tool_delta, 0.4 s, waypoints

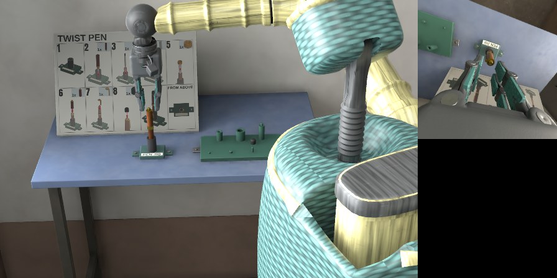R -190 889 1672, 0 100 -1, -100 0 -1, 28. Camera 1049, -2 52 85, 100 3 0

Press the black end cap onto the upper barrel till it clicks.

R502456476
